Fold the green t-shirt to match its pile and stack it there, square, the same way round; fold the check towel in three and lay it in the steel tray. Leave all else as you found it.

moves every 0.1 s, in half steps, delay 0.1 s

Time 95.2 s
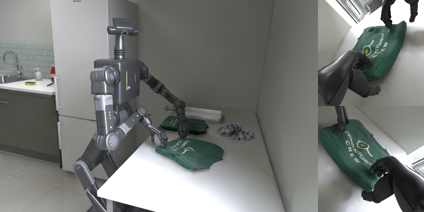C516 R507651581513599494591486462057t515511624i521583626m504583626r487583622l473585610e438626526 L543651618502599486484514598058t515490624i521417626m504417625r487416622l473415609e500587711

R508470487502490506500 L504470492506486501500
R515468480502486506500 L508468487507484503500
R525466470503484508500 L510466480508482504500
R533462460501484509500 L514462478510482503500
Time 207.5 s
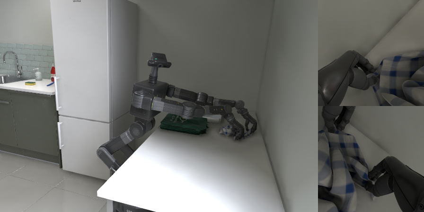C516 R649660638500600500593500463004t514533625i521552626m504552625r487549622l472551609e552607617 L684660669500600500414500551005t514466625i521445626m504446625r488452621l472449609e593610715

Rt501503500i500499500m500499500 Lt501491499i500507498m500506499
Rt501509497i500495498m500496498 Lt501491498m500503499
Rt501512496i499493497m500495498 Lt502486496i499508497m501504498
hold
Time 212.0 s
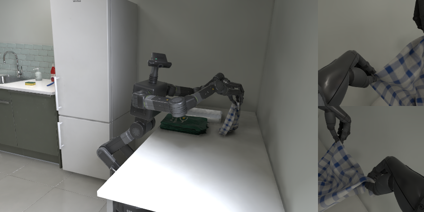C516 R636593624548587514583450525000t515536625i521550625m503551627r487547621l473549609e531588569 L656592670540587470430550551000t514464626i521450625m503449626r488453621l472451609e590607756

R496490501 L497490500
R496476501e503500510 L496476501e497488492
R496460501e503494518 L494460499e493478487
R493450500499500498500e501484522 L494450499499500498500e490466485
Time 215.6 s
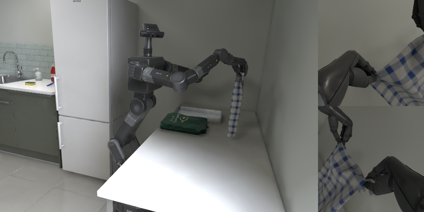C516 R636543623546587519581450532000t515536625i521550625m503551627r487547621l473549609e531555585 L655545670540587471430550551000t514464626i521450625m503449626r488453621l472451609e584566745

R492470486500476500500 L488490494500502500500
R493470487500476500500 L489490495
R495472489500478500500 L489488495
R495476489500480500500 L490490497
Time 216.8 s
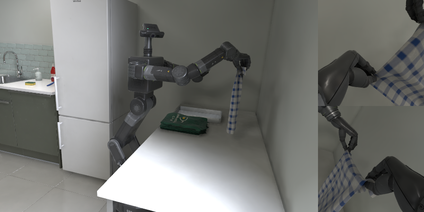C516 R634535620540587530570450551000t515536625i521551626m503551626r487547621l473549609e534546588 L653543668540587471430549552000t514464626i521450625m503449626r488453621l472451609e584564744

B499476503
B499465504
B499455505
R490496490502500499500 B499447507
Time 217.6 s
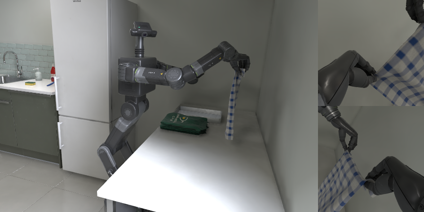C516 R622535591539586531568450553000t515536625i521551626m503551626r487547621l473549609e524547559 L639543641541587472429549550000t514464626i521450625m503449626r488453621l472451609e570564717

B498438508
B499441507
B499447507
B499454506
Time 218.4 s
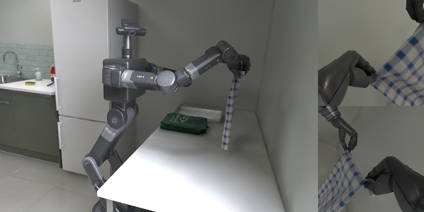C516 R610535559538586533566449556000t516536625i521551626m503551626r487547621l473549609e512546523 L625542609542587474427549547000t514464626i521450625m503449626r488453621l472451609e552564682

hold
hold
hold
hold
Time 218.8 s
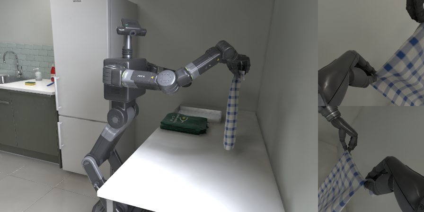C516 R610535561538587533566450556000t516536625i521551626m503551626r487547621l473549609e512546522 L625543611542587473427549547000t514464626i521450625m503449626r488453621l472451609e551564681

R494498495
hold
hold
R497498500500504500500 L498498501
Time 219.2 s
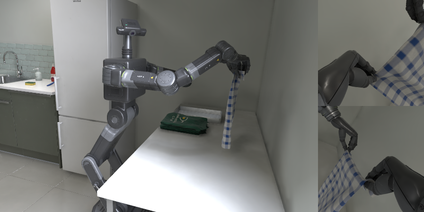C516 R610535560538586533566450556000t516536625i521551626m503551626r487547621l473549609e512547521 L625543610542587474427549547000t514464626i521450625m503449626r488453621l472451609e551564681

R498498497500510500500 L498498497500502500500
R497498492500518500500 L499498491500504500500
R495498489500520500500 L496498488500506500500
R495498489500522500500 L498498487500506500500
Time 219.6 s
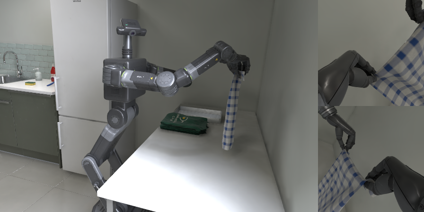C516 R610535560540587530569450552000t515536625i521551626m503551626r487547621l473549609e511548520 L625543609541587473427549548000t514464626i521450625m503449626r488453621l472451609e551564681

R495500489500526500500 L498498487500506500500
R496500491500528500500 L498500487500506500500
R497500490500530500500 L498500487500506500500
R497500490501532502500 L498500484502506499500
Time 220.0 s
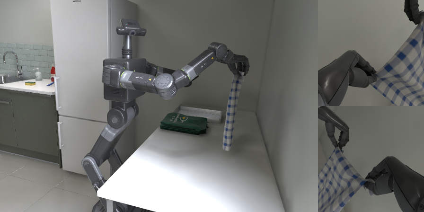C516 R610536557545587522578450537000t515536625i521550626m503551626r487547621l473549609e509550516 L625543607540587471429549551000t514464626i521450625m503449626r488453621l472451609e552564679

R496502488500534503500 L500498483502508499500
R498502487498534501500 L499500481500508500500
R498500487498536501500 L498500484500508500500
R498500487500536500500 L498500484500508500500
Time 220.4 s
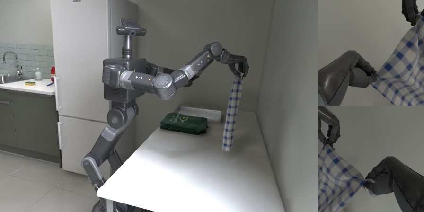C516 R610537554547587512585451521000t515536625i521550626m503551627r487547621l473549609e508550515 L626544604538587470432549555000t514464626i521450625m503449626r488453621l472451609e552564677

R496500488500536500500 L500500483501508502500
R498502487500538500500 L499500481501508502500
R498502487501538502500 L499500481500508500500
R500502486500538503500 L497498482500508500500
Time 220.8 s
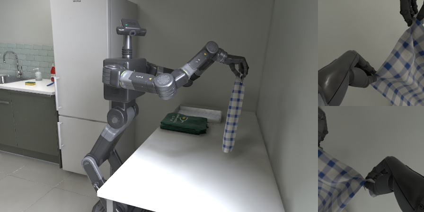C516 R611537551549587499587451496000t515536625i521550626m503551627r487547621l473549609e509550516 L626544600536588468435548559000t514464626i521450625m503449626r488453621l472451609e553563675

R499500488498536501500e513482522 L499498481500508500500
R499500488498536501500e510482520 L499498481500508500500
R498500487500534500500 L498502484500508500500
R498500487500534500500 L500500486500506500500
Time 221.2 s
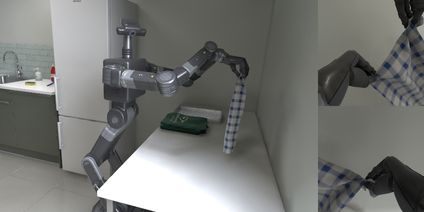C516 R611538548546588487584452475000t515536625i521550626m503551627r487547621l473549609e511547520 L626545596534588466438548562000t514464626i521450625m503449626r488453621l472451609e553562672

R499500488500532500500 L498500484500506500500
R499500488498530501500 L498498484500506500500
R499500488498530501500 L497498485500506500500
R497500490498528501500 L498498487500506500500
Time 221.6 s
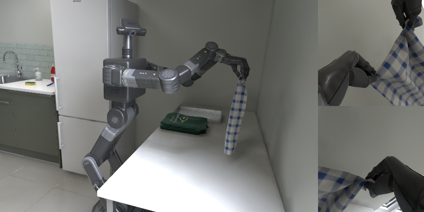C516 R611539545542588477577452458000t515536625i521550626m503551627r487547621l473549609e514545525 L627545593532588465441548565000t514464626i521450625m503449626r488453621l472451609e554561670

R499500491500524500500 L497498490500506500500
R499500491500520500500 L497498490500506500500
R497500492500518500500 L497498490
R497498495500514500500
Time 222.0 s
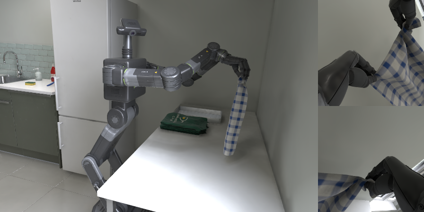C516 R612539544538588471570452447000t515536625i521550626m503551627r487547621l473549609e516543531 L627545591531588464443547567000t514464626i521450625m503449626r488453621l472451609e554561668

L498498497502502499500
hold
hold
R496498498
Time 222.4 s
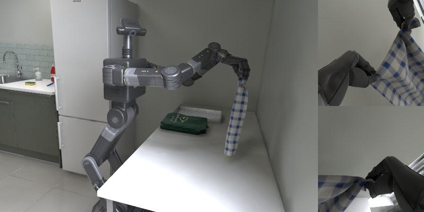C516 R612539543536588469567453443000t515536625i521550626m503551627r487547621l473549609e516542533 L627545591530588464444547568000t514464626i521450625m503449626r488453621l472451609e554560668

hold
hold
hold
R501504484501500502500 L500504486
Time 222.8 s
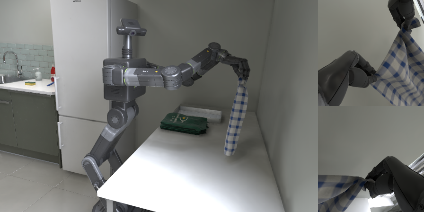C516 R611539543536588469567452443000t515536625i521550626m503551627r487547621l473549609e516542533 L627546591530588464444547568000t514464626i521450625m503449626r488453621l472451609e554560668

R506512471 L505510472
R509518461 L508516463501500502500
R508520460 L508516460
R505520462 L506518461
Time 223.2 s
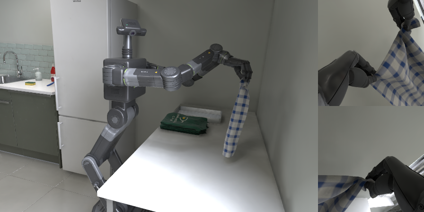C516 R613542538535588469567453443000t515536625i521550626m503551627r487547621l473549609e516543531 L629548586529589464444546569000t514464626i521450625m503449626r488453621l472451609e554560664

R503520466503498500500 L504520465
R501520467 L502520469500498500500
R500522473 L500520473
R499524478 L500522480501500502500
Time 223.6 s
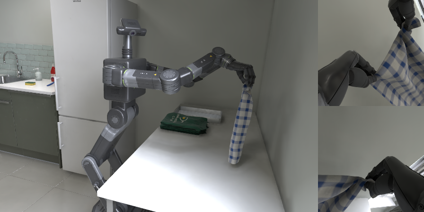C516 R615546531535589471568454442000t515536625i521550626m503551626r487547621l473549609e515546528 L630552579529589465443546568000t514464626i521450625m503449626r488453621l472451609e554560659

R497524485501500502500 L500524486501500502500
R495522496 L495522496
R490522507e499508496 L490520507501498502500
R481520518501500502500 L482518520
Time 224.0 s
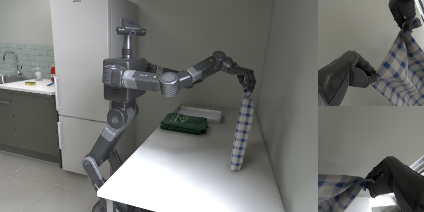C516 R614552529534589471568455442000t515536625i521550626m503551626r487547621l473549609e514549525 L630558576529589465443545568000t514464626i521450625m503449626r488453621l472451609e553562657

R471518528 L474518529501498502500
R464518536502500503500 L467518536503498500500
R460520541 L462518540503496500500
R459522539 L458520537502496503500
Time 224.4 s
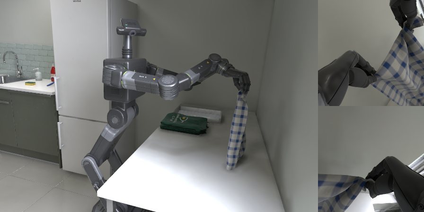C516 R609556535533590472569457442000t515536625i521550626m503551626r487547621l473549609e513552524 L626562582529590467441544568000t514464626i521450625m503449626r488453621l472451609e552568663

R457526536502500503500 L457524533
R455530527 L458528527502498503500
R456532521503496505500 L459532522504498502500
R457538519503494505500 L458536520505496504500
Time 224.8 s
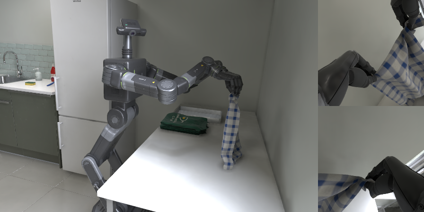C516 R601562541532591473570458442000t515536625i521550626m503551626r487547621l473549609e512557522 L618567589528591469439542567000t514464626i521450625m503449626r488453621l472451609e550574671

R457542519503494505500e484530482 L457538519505496504500
R454544518503496505500e483530480 L457540519503496505500e483524534
R454546518503494505500 L456542517503498505500
R452550519505494507500 L454546518503496505500
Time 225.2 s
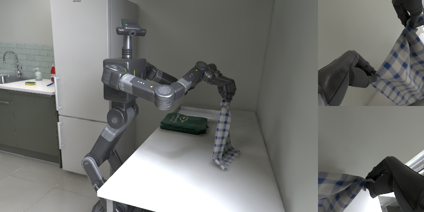C516 R594569545530592476573461443000t515536625i521550626m503551626r487547621l473549609e508564519 L611574592527592472437539567000t514464626i521450625m503449626r488453621l472451609e547580678

R454552518503494505500 L451548518506496505500
R453550517503494505500 L453548517505496504500
R452550515503494505500 L453546517505498504500
R452550515505494507500 L453548517503498505500
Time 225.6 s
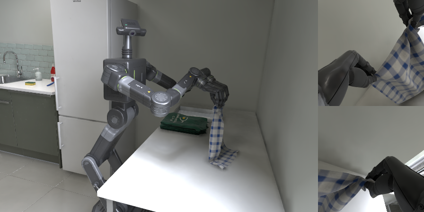C516 R584581549528594480577465446000t515536625i521550626m503551626r487547621l473549609e504571516 L601585597525594475433535566000t514464626i521450625m503449626r488453621l472451609e542586684

R452550515505492507500e473530483 L453546517505496507500
R452548515505490507500e472528481 L453546514506496505500
R450548513503488505500e469530480 L452546515506496505500
R450552513502488506500e468534483 L452548515
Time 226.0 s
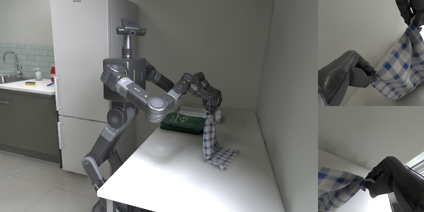C516 R575591553525595484581470450000t515536625i521550626m503551626r487547621l473549609e499578512 L592595600522595479431530566000t514464626i521450625m503449626r488453621l472451609e537590690

R452550512502488506500e468528483 L452546515503498505500
R453548514505488507500e470526485 L453546514505498507500
R453548514505490507500e468526483 L454546515506496505500
R453548514505490507500 L453546514506496505500
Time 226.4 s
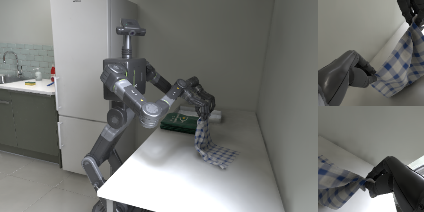C516 R566601555523597488586474456000t515536625i521550626m503551626r487547621l473549609e493584509 L583604603519597482428526565000t514464626i521450625m503449626r488453621l472451609e531595695

R455546513502488506500 L453544514506496505500
R457544511502488506500 L456542514
R458544513502488506500 L458542513503498505500
R459542512505490507500 L459540512503498505500
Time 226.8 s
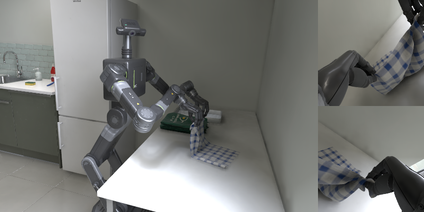C516 R557611558520598491590479462000t515536625i521550626m503551626r487547621l473549609e486589506 L574613606516598486426522564000t514464626i521450625m503449626r488453621l472451609e526599698

R461540511503488508500 L461538511505496507500
R461538511502486506500 L461536511
R464536511502486506500 L464534511505498504500
R465534510502486506500e474504484 L464532511505498504500
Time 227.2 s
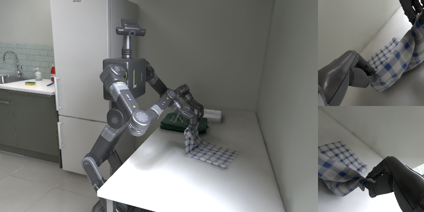C516 R550619561516599495594483470000t515536625i521550626m503551626r487547621l473549609e480592504 L567621609513598488424518563000t514464626i521450625m503449626r488453621l472451609e521602701

R467534509502486506500e474502484 L465530510505498504500
R467530509502486506500e475502486 L468528510503498505500
R470530509502486506500e475506489 L470528509503500505500
R471528508501486504500e477504489 L471526508503500505500
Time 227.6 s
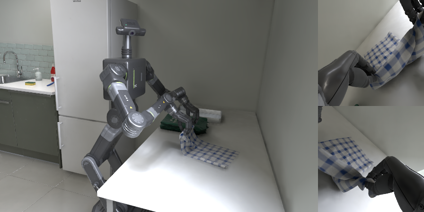C516 R543626563512599497597487479000t516536625i521550626m503551626r487547621l473549609e475593501 L560628611510599491423513562000t514463626i521450625m503449626r488453621l472451609e516603703

R473526507501488504500e480502490 L473524507503498505500
R475524506501490504500 L476522507
R476522507501490504500 L477520506502498503500
R477520506501490504500 L477520506502500503500
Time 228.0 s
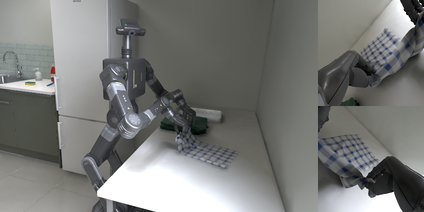C516 R538631564509600499599490486000t516536625i521550626m503551626r487547621l473549609e471594499 L555633613508599493422510562000t514463626i521450625m503449626r488453621l472451609e513605705

R479518505502490503500 L479518505502500503500
R482518506502492503500 L480516507502500503500
R483516504500492503500 L483512504
L490508503
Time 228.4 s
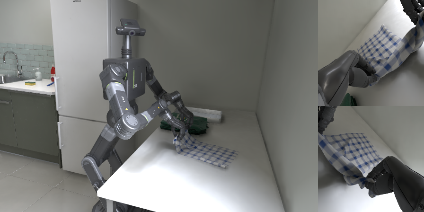C516 R534635566507600500599493493000t516536625i521550626m503551626r487547621l473549609e467595498 L551636614505600495422507562000t514463626i521450625m503449626r488453621l472451609e510605706

hold
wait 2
R500500500
hold
L502500503
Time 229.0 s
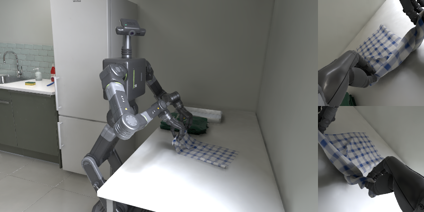C516 R533636566507600499600493494000t516536625i521550626m503551626r487547621l473549609e467595498 L550637614505600495422507562000t514463626i521450625m503449626r488453621l472451609e509606707

hold
hold
L500498500
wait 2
R501498494501494502500 L503498493503498500500
R503498490501490502500 L507498485
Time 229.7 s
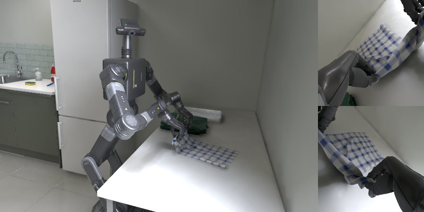C516 R533636566507600499600493494000t516536625i521550626m503551626r487547621l473549609e467595498 L551637614505600495422507562000t514463626i521450625m503449626r488453621l472451609e509605707

R507500485500484500500 L511498477
R507502483500482500500 L511500475
R508502480500480500500 L512500472500498500500
R508504480500478500500 L513500471
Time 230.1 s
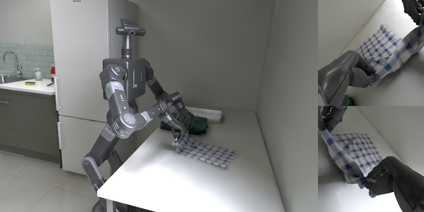C516 R534636564506600500600494503000t516536625i521550626m503551626r487547621l473549609e465592495 L553637611505600496421506561000t514464626i521450625m503449626r488453621l472451609e511607702

R509506479500476500500 L515502470500498500500
R511508477501474502500 L517502468501498502500
R513510476501472502500 L517502468
R513512473500472500500 L518502470500496500500
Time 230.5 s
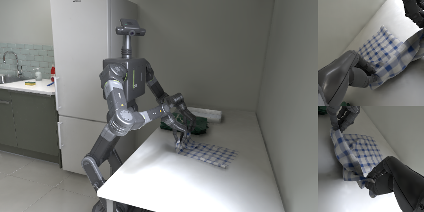C516 R536638559505600501598494519000t516536625i521550626m503551626r487547621l473549609e462587490 L556638605504600497420505560000t514464626i521450625m503449626r488453621l472451609e514610695

R515514472498472501500 L516506471500496500500
R515514472498472501500 L515508472
R516518471500472503500e508468487 L516512474500498500500
R516524471500472503500e512468489 L516516474500496500500
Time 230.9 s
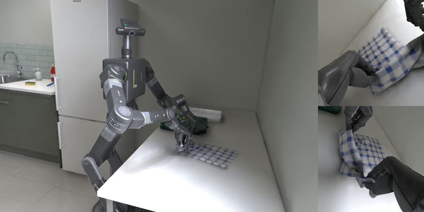C516 R539641554504600502592496538000t516536625i521550626m503551626r487547621l473549609e462581487 L559639599504600497419505559000t514464626i521450625m503449626r488453621l472451609e516611688

R519530472500472503500 L516520474
R518536470498474501500 L515522477500496500500
R517540473498474501500 L513526481
R515540477498476501500 L511526485501498502500
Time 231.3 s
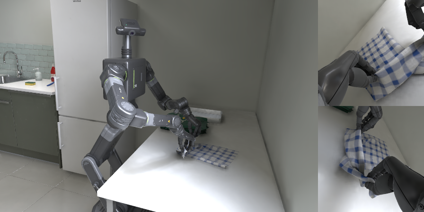C516 R543647548502600502584497555000t516536625i521550626m503551626r487547621l473549609e464576486 L562643593504600498418504557000t514464626i521450625m503449626r488453621l472451609e517613683

R514540482498480501500 L510524486501498502500
R511538485498482501500 L511522487
R506538491497486502500 L507520490500498500500
R505536494497490502500 L507516493
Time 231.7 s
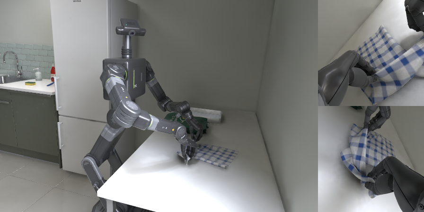C516 R546655544501600501575499566000t516536625i521550626m503551626r487547621l473549609e469576487 L565649590503600498417503556000t514464626i521450625m503449626r488453621l472451609e517614678

R502524499 L502510496
hold
hold
hold
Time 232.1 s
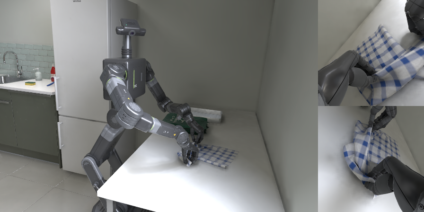C516 R547660543500600500572500569000t516536625i521550626m503551626r487547621l473549609e471578489 L566651589503600498417503555000t514464626i521450625m503449626r488453621l472451609e516614677

hold
hold
L500498503
hold
L498498504
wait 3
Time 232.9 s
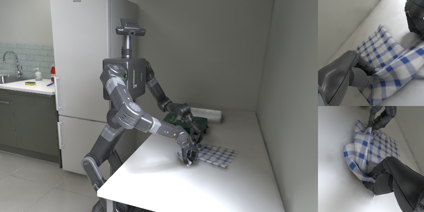C516 R547660543500600500572500569000t516536625i521550626m503551626r487547621l473549609e471578489 L565651589503600498417503555000t514464626i521450625m503449626r488453621l472451609e516614677

R494500499t501520493
R493500497t500511496i500496498m501501499r499508502l497507502
R492502496t499489501i501519503m500517501r498526504l495524503
R492502496t499469500i500540501m500536501r498540501l499537500
R492500496t499463500i499535500m500538499r499535498l502534497
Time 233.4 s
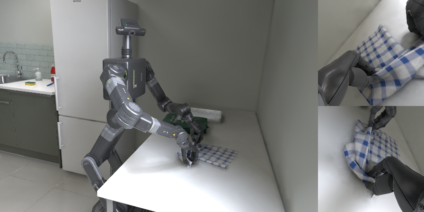C516 R546660542500600500572500569009t516534625i522557627m504559626r486563625l468564612e470578489 L565651589503600498417503555000t514464626i521450625m503449626r488453621l472451609e516614677

R493504497t500474499i498529497m501531497r502520497
R494504499t500489499i498521494m502518495r502509498l503508497
R496500498i499516495m501505499l501504499
R493498497m500497501
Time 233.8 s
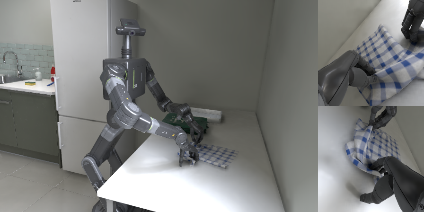C516 R545660541500600500572500569077t515502625i520592625m504595624r487590622l472591609e469578488 L565651589503600498417503555000t514464626i521450625m503449626r488453621l472451609e516614677

Ri501498501
R494498499i501492503m499496501 L498496501
R495498496i501491504m499497501
R495498496i500494502
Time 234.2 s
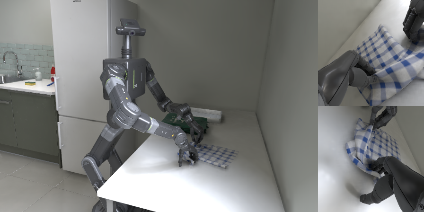C516 R544660541500600500572500569078t515501625i521596624m504593625r487592621l472594608e469577488 L565651589503600498417503555000t514464626i521450625m503449626r488453621l472451609e516614677

R493498497
R493500497m500499500
R493500497i500498500
R493500497
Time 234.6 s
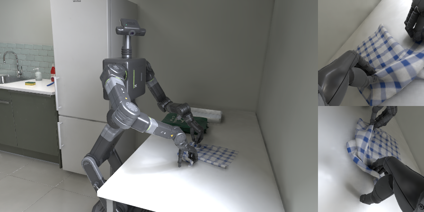C516 R544660540500600500572500569076t515501625i521592625m503591626r487592621l472594608e468577487 L565651589503600498417503555000t514464626i521450625m503449626r488453621l472451609e516614677

R493500497m501500500
hold
R496500498i501499500
R493500497t500501500
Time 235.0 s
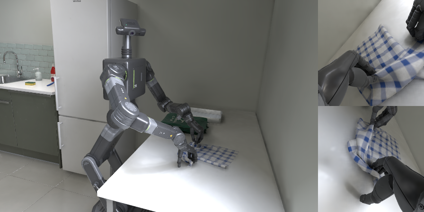C516 R543660539500600500572500569075t515501625i521592625m504591625r487592621l472594608e467577487 L565651589503600498417503555000t514464626i521450625m503449626r488453621l472451609e516614677

R493500497
R493500497
R495498496
R495496496m500501500
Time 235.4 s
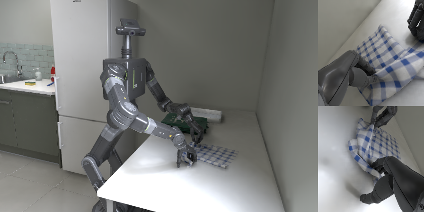C516 R542660538500600500572500569074t515502625i522592625m504591625r487592621l472594608e466577487 L565651589503600498417503555000t514464626i521450625m503449626r488453621l472451609e516614677

R496490498i499499501
R497482500
R498474501500502500500i499500500
R498474501500506500500
